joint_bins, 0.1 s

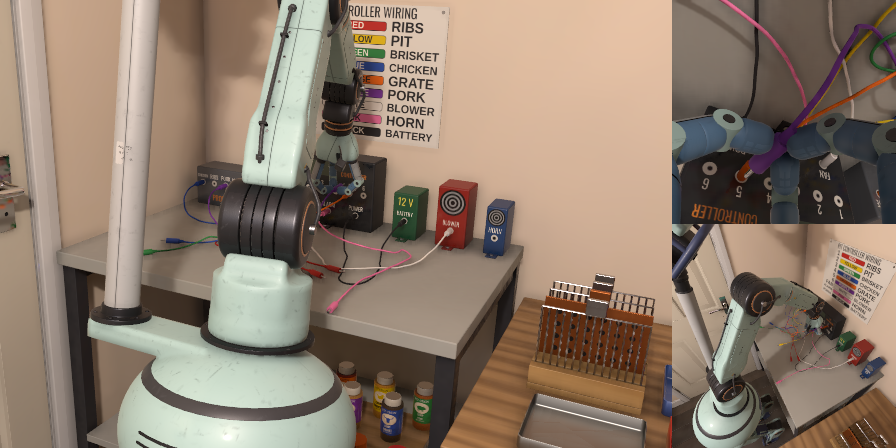R joints -14 16 102 4 38 -79, 505 148 123, 23 14 -96, -2 99 14, 8, tips 0 -16 131, 9 5 130, -8 5 130. Torso joints 237. Base. Camera -882 -491 529, 87 39 -30, 42 -90 4

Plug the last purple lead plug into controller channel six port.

135 137 118 142 132 91 0 128 128 128 128 128 128 128 128 128 128 128 128 128
